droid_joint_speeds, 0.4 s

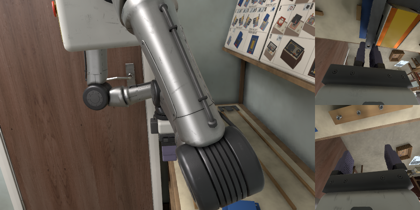R joints 9 39 -78 136 17 -99 101, 145 -123 127, 0 0 -100, -31 -95 0, 77. L joints -11 2 -24 114 -3 -106 5, 282 108 79, -6 2 -100, -31 -95 0, 15. Torso joints 526. Base. Camera -71 -700 489, 29 89 -34, 94 -33 -5

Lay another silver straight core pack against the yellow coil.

[0.00, 0.00, 0.00, 0.00, 0.00, 0.00, 0.00, 0.18, 0.00, 0.00, -0.01, -0.05, -0.01, 0.05, 0.01, 0.74, 0.000, 0.000, 0.000, 0.000]
